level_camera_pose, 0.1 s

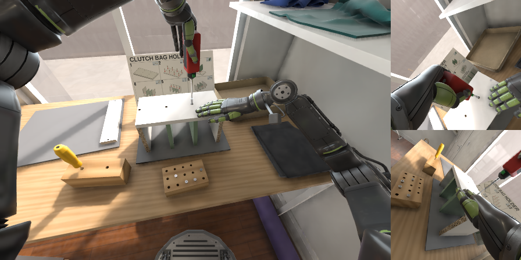R 102 390 383, -23 97 8, -94 -24 23, 30, tips 55 104 74, 27 143 97, 4 154 101, -18 145 98, -40 123 85. L -19 169 467, 2 100 1, -23 2 -97, 26, tips 40 -27 121, 17 -73 125, 3 -64 123, -12 -59 120, -28 -64 109. Base. Head 0 47. Camera 526, 0 73 68, 100 0 0
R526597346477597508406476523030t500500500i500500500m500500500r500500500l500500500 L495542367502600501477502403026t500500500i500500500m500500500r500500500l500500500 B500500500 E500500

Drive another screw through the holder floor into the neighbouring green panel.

R527603345488599502403488523015i499489510m502470523r501496504 L495544367502600500476501403011t493459481i503529491m501509496r500499500 E499500
